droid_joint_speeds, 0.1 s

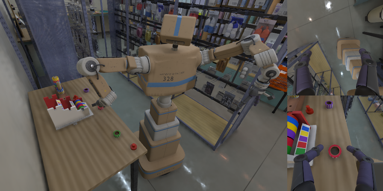R joints -35 113 -26 132 -69 2 29, -56 -523 54, -73 -13 -67, -18 98 0, 63, tips 0 -40 146, 0 40 146. L joints 130 21 -125 76 -81 39 -133, 453 280 235, 0 0 -100, 0 -100 0, 126, tips 0 75 146, 0 -74 147. Torso joints 497. Base. Camera 830 -544 772, -74 31 -60, 35 93 5

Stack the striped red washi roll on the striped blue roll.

[-0.81, -0.06, 0.53, -0.26, 0.21, -0.11, 0.00, 0.58, 0.000, 0.000, 0.000, 0.000, 0.000, 0.000, -0.02, 0.01, 0.01, 0.01, 0.02, -0.02, 0.02, 0.00, 0.000, 0.000, 0.000, 0.000, 0.000, 0.000, 0.008, 0.000, 0.000, 0.00]
